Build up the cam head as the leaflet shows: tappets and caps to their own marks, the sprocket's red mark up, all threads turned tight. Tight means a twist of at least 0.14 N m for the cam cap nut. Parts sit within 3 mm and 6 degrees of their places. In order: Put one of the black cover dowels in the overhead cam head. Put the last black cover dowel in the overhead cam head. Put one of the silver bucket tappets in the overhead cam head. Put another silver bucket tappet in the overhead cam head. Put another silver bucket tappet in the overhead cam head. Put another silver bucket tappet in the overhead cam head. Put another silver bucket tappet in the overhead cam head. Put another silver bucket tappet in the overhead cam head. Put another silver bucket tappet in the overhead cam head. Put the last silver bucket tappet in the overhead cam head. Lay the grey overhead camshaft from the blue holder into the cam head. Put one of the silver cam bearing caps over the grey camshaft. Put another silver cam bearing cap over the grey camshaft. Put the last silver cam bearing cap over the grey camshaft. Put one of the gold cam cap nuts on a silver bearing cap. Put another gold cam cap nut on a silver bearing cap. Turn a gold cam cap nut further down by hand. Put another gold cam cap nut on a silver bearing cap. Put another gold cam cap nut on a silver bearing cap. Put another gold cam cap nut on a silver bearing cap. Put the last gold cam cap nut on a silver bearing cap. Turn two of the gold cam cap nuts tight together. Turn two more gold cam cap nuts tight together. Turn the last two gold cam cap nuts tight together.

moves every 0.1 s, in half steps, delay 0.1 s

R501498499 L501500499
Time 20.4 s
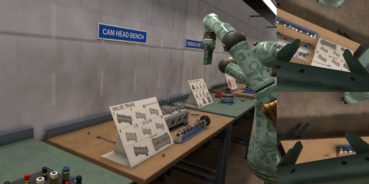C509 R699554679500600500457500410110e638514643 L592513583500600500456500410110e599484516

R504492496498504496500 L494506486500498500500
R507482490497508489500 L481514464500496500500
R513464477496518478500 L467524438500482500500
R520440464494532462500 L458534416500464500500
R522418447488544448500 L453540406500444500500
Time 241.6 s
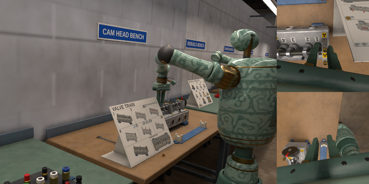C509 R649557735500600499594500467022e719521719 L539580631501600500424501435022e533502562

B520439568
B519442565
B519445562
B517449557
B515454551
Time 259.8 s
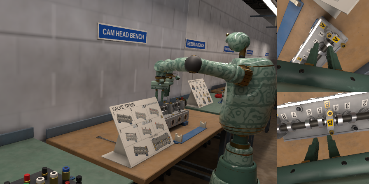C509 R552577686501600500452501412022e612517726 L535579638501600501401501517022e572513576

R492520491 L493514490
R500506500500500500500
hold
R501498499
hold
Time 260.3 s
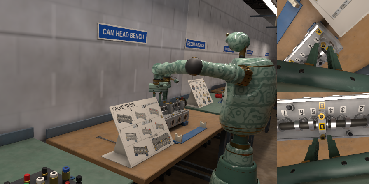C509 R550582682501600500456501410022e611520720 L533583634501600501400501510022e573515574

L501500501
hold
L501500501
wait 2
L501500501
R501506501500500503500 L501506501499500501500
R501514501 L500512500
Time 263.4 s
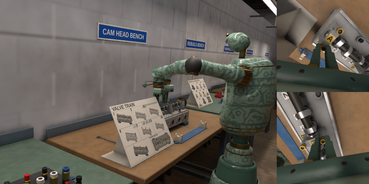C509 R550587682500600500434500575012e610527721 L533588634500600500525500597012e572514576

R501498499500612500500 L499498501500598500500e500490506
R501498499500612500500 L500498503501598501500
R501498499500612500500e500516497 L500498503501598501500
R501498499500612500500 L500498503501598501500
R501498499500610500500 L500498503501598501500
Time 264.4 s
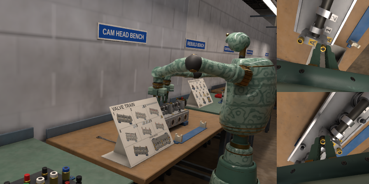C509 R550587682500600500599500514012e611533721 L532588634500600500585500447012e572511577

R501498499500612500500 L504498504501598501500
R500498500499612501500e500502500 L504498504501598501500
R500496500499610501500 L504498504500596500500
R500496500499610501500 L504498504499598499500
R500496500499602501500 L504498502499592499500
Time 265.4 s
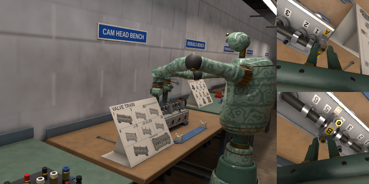C509 R550587682500600500524500403022e611537720 L532588635500600501473501404022e572510578

R500500500499492501500 L500498500500492500500
R501500499499454501500 L501498499500454500500
R501500499500412500500 L503498500500412500500
R500498500501394501500 L503498500500394500500e501496501
R501498501500392500500 L500500500500392500500
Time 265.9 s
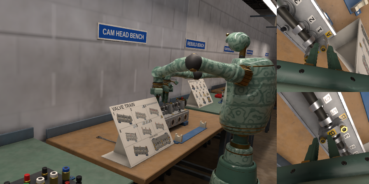C509 R550587682500600500564500424022e611536721 L533588635500600501518501402022e572510578

R501498501500392500500 L500500500500390500500
R501500499500392500500 L501498499500392500500
R501498499500392500500 L501498499500392500500
R501498499500392500500 L500500500500392500500
R501498501500390500500 L501498501501390501500
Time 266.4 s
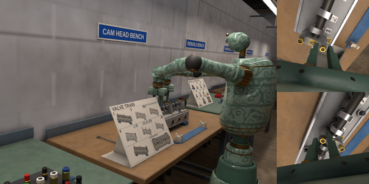C509 R550587682500600500598500517022e611531721 L532588634500600500594500466022e572511578

R501500501500390500500 L503498500501390501500
R500498500500392500500 L501500499500392500500
R501498499499392501500 L501500499500392500500
R501500499499392501500 L500498500500392500500
R501498501500390500500 L501498501500390500500e501498499
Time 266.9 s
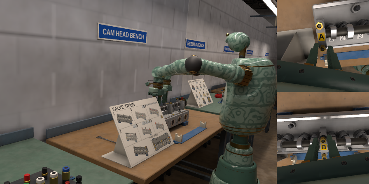C509 R550587682500600500534500594022e611528721 L532588634500600500577500564022e572513577

R500498500500390500500 L503498500500390500500
R500500500500392500500 L503498500500392500500
R501498499500392500500 L500500500500392500500
R501498499499392501500 L500500500500392500500
R503500500499392501500 L501500499500390500500
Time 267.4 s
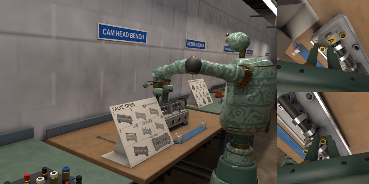C509 R550587682500600500435500576022e610525721 L532588635500600500482500598022e572514576

R501498501500400500500e501500501 L501498501500398500500
R501498501500438500500 L501498501500438500500
R500500500500478500478 L503498500500480500478
L501500499
hold
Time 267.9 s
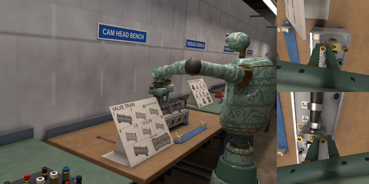C509 R550587682500600500404500527013e611525721 L533588635500600500430500571012e572515576

hold
R501498499500510500500 L500500500500508500500
R501498499500548500500 L500500500500546500500
R501498499500588500500 L500500500501588501500
R501498499500604500500 L500500500501608501500
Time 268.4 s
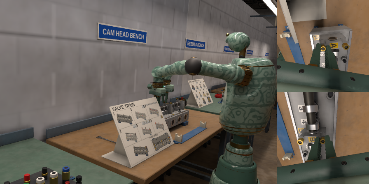C509 R550587682500600500414500551012e611525721 L533588635501600500449500586012e572515576

R501498499500608500500 L500500500500610503500
R500498500500610500500 L499500501500610503500
R500498500500608500500 L499498501500610500500
R500498500500610500500 L499498501500610500500
R501498499500608500500 L500498503501610501500
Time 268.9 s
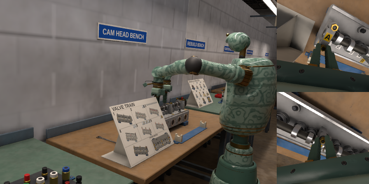C509 R550587682500600500500500600012e611527721 L533588634500600500549499587012e572514576

R501498499500608500500 L500498503501610501500e500486506
R501498499500608500500e500516500 L500498503501608501500
R500498500500610500500 L500498503501610501500
R500498500500608500500 L501498504500610500500
R500498500500608500500 L501498504500610500500
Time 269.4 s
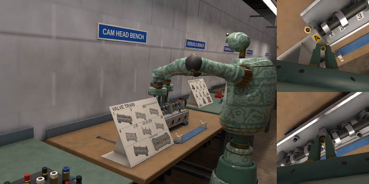C509 R550587682500600500587500550012e611530721 L532588634500600501600500501012e572511577

R500498500500608500500 L501498504500610500500
R500498500500610500500 L501498504500610500500
R500498500500610500500 L503498503500610500500
R500498500500608500500 L504498504501610499500
R500498500501608501500 L504498504501610499500
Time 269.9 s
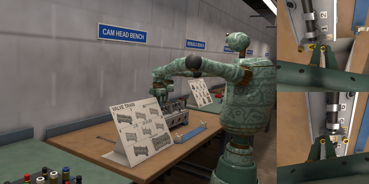C509 R550587682501600500587499450012e611533721 L532588634500600500551500414012e572510578

R500498500501610501500e503520497 L504498504500610500500
R500496500499602501500 L503498503500602500500
R500496500499562501500 L504498502500564500500
R500496500499520501510 L504498502500522500510
hold
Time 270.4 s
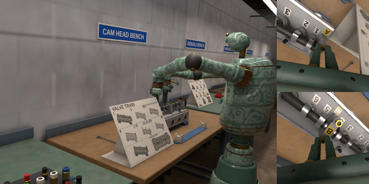C509 R550587682500600500524500403017e611537721 L532588634500600501473501404012e572510578

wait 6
L501498499
hold
hold
L501498499
hold
hold
R501500499500454500500 L500498500500454500500
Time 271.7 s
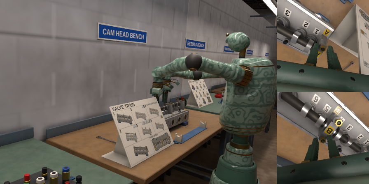C509 R550587682500600500525500403022e611537721 L532588634500600501473501404022e572509578

R501500499500408500500 L500498500500408500500
R501498501501394501500 L500500500500392500500
R501498501501392501500 L500500500500392500500
R501500499500390500500 L503498500500392500500e501498499
R501498499500390500500 L503498500501390501500
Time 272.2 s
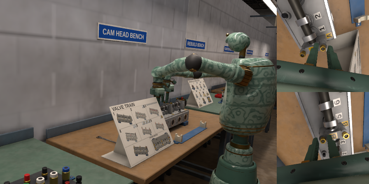C509 R550587682500600500585500447022e611534722 L532588634500600500547500412022e572511578

R500498500500390500500 L500498500501390501500
R501498501500392500500 L501500499500390500500
R501498499500392500500 L501500499500392500500
R501500499500392500500 L501498501500392500500
R500498500500392500500 L501498501500392500500
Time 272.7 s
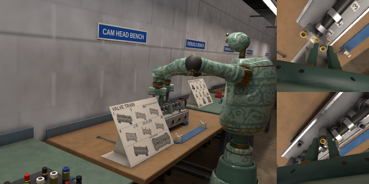C509 R550587682500600500588500547022e611530722 L532588634500600500600500497022e572511577

R501498501500390500500 L501500499501390501500
R500498500500390500500 L501500499501390501500e502498496
R501498499500390500500 L501498499500390500500
R503500500499392501500 L501498501500392500500
R501500501499392501500e500500506 L501500501500392500500
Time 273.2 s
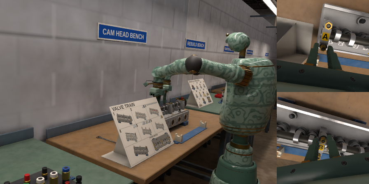C509 R550587682501600500503500600022e610526721 L532588634500600501552500585022e572512576

R500498500500392500500 L500498500500390500500
R501498499500392500500 L500498500500392500500
R501498499500390500500 L501500499500392500500
R501500501500398500500 L503500500500398500500
R501500501500438500500 L501498501500438500500
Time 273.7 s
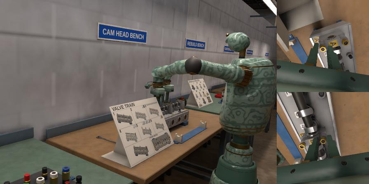C509 R550587682500600500415500553022e610525721 L532588634500600500453500588022e572515576

R500498500500480500478 L501498501500480500478
hold
hold
hold
R501498499500508500500 L501500499500508500500
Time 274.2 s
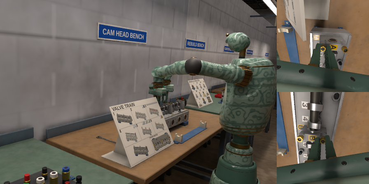C509 R550587682500600500404500528012e610524721 L532588634500600500430500572012e572515576

R501498499500546500500 L501500499500546500500
R501498499500588500500 L501500499500588500500
R501498501500606500500 L501500499500606500500
R501498501500608500500 L501500499500608500500
R503498500500610500500 L501500499500608500500
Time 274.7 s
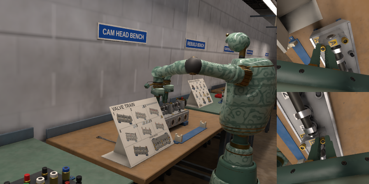C509 R550587682500600500433500574012e610525721 L532588634500600500479500598012e572514576

R503498500500610500500e500514503 L501498499500610500500
R501498499500608500500 L501498499500608500500
R501498499500608500500 L501498499500608500500
R501498499500608500500 L501498499500608500500
R501498499500608500500 L501498499500608500500
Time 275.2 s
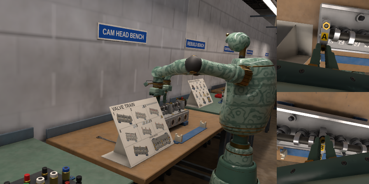C509 R550587682500600500531500595012e611528721 L532588634500600500574500567012e572513576

R501498499500608500500 L500498500500608500500
R501498499500608500500 L500498500500608500500e500488503
R501498499500610500500 L500498500501610501500
R501498499500608500500 L500498500501610501500
R501498499500608500500 L501498499500608500500
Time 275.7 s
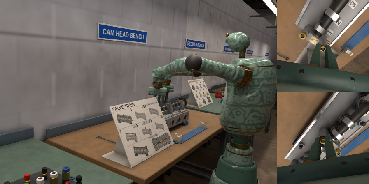C509 R550588682500600500598500520012e611531722 L532588634500600501595500469012e572511577

R501498499500610500500e502518496 L500498500499608501500
R501498499500608500500 L500498500499608501500
R500498500500608500500 L500498500500610500500
R500498500500608500500 L500498500500610500500
R500498500499600501500 L500498500500600500500
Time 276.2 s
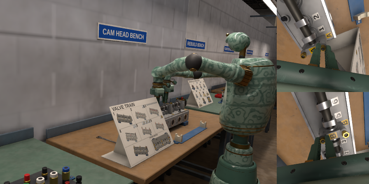C509 R550588682500600501567500426012e611535721 L532588634501600501521501402012e572510578

R500498500499562501500 L500498500500562500500
R500496500500522500510 L500498500500520500510
hold
hold
hold
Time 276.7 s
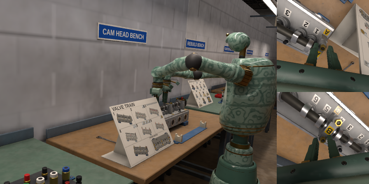C509 R550587682500600501524501403022e611536721 L532588634501600501473501404022e572509578

R501500499500492500500 L503498500500492500500
R501500499500452500500 L503498500500454500500
R500500500500412500500 L501500499500412500500
R501498501500396500500 L501500499500396500500
R501498501500392500500 L503498500500392500500
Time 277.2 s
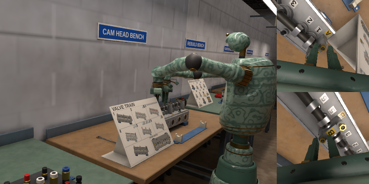C509 R550587682500600500556500417022e611535721 L532588634501600501508501400022e572510578

R503500500500390500500 L501498501500392500500e503498497
R501498499500390500500 L500498500500392500500
R501498499500392500500 L500498500500390500500
R500498500500394500500 L501500499500392500500
R500500500500392500500 L501500499500392500500
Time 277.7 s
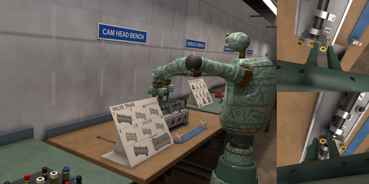C509 R550587682500600500600500507022e611531722 L532588634501600501590500457022e572511577

R501498499500390500500 L503498500500390500500
R503498500500390500500e500496500 L501498499500390500500
R501500501500390500500 L500500500500390500500
R500500500500392500500 L501500501500390500500
R501498499500392500500 L503498500499392501500
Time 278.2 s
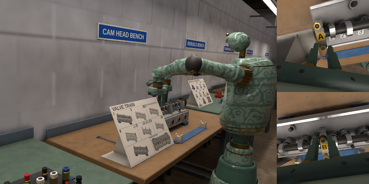C509 R550588682500600500544500590022e611528721 L532588634500600501583499556022e572512576

R503498500500392500500 L501498499500392500500e500498500
R501498501500392500500 L500500500500392500500
R500498500500392500500 L501498501500392500500
R500498500500390500500 L501498501500392500500
R501498499500392500500 L501500499500392500500
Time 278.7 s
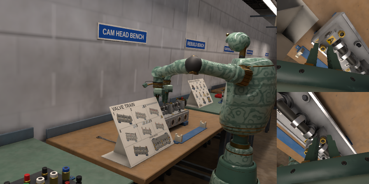C509 R550587682500600501444500583022e611525721 L532588634500600501492499600022e572513576

R501500499499400499500 L501500499500398500500
R500500500500438500500 L501498501500438500500
R501498501500478500478 L501498501500480500478
hold
L501500499500500500500
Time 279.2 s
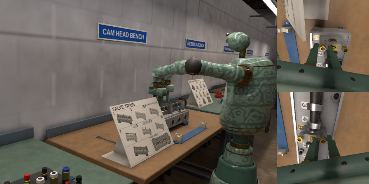C509 R550587682500600501404500527013e611524720 L532588634500600501430500572015e572515576

hold
hold
hold
R501498499500546500500 L501500499500546500500
R501498499500594500500 L501500499500594500500
R501498499500608500500e501514504 L501500499499608501500
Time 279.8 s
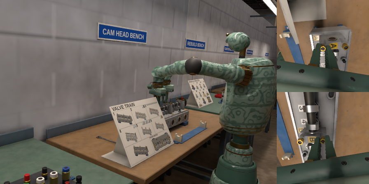C509 R550587682500600500414500550012e611524720 L532588634500600501450499587012e572515576

R501498499500608500500 L501500499499608501500
R503498500500608500500 L500498500500608500500
R503498500500608500500 L500498500500610500500
R501498499500608500500 L500498500500608500500
R501498499500610500500 L501498499501608501500
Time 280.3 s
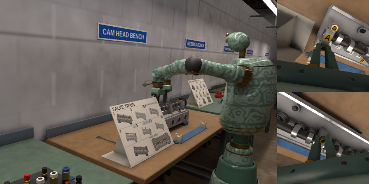C509 R550588682500600500500500600012e611527721 L532588634500600501550499587012e572513576

R501498499500610500500 L500498500501610501500
R501498499500608500500 L500498500500610500500
R501498499500608500500 L500498500499608501500e500488506
R501498499500608500500 L500498500500608500500
R501498499500608500500 L500498500500608500500
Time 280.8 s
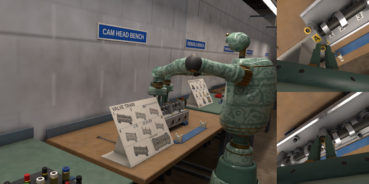C509 R550588682500600500587500550012e611529722 L532588634500600501600500500012e572511577

R501498499500610500500e501518499 L500498500501608501500
R501498499500608500500 L500498500501610501500
R501498499500608500500 L500498500499610501500
R501498499500608500500 L500498500499608501500
R500496500500608500500 L500498500500608500500
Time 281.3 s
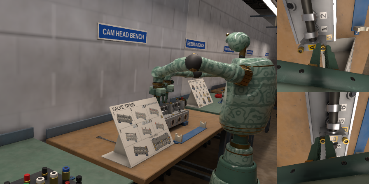C509 R550588682500600501587500450012e611533721 L532588634500600501550500414012e572510578

R500496500499610501500 L500498500500610500500
R500496500499602501500 L503498500500602500500
R500496500500562500500 L503498500501562501500
R500496500500520500510 L501498499500520500510
hold
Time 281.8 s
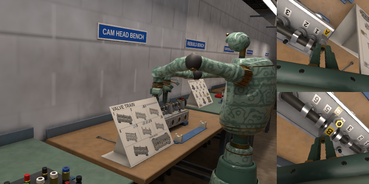C509 R550588682500600500524500403013e611536721 L532588634500600501473501404012e572509578

hold
hold
R501500499500494500500 L501498501500492500500
R501500499500466500500 L501498501500454500500
R503500500500434500500 L501500499500412500500
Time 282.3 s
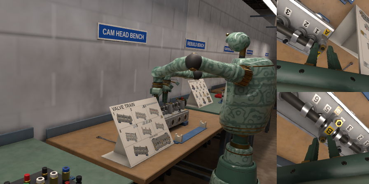C509 R550587682500600500529500404022e611536721 L532588634501600501480501402022e572509578

R501498501500420500500 L501500499500394500500e501498499
R500498500500418500500 L501498501501392501500
R500500500500418500500 L501498501501390501500
R501500501500418500500 L501500499500390500500
R503498500500420500500 L501498499500390500500
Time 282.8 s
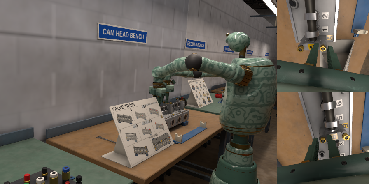C509 R550588682500600500587500451022e611533721 L532588634500600501572501431022e572510577

R501498499500420500500 L500498500500392500500
R500498500500418500500 L501498501500392500500
R500498500499418501500 L501498499500392500500
R503500500500420500500 L501500499500390500500
R501498501500420500500e500498500 L503500500500390500500
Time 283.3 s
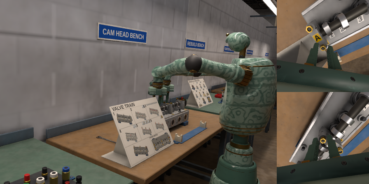C509 R550588682500600500596500527022e611530721 L532588634500600500596500528022e572511577

R500498500500418500500 L500498500501392501500
R501500499500418500500 L500498500501392501500e500502497
R501498499500418500500 L503500500500390500500
R500498500500420500500 L503498500500392500500
R500498500499418501500 L501498501500392500500
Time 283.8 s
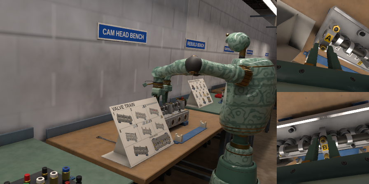C509 R550587682500600500549500587022e611529721 L532588634500600500524500597022e572513576

R503498500500418500500 L500500500500392500500
R503498500500420500500 L501500499500392500500e500500500
R500500500500426500500 L501498499500398500500
R500500500500454500500 L501498501500436500500
R501500499500484500478 L501500501500478500478
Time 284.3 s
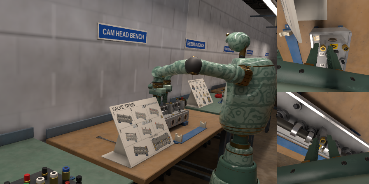C509 R550588682500600500479500598022e611526721 L532588634500600500433500574022e572514576

hold
hold
hold
R501498499500506500500 L501498499500508500500
R501498499500532500500 L501498499500544500500
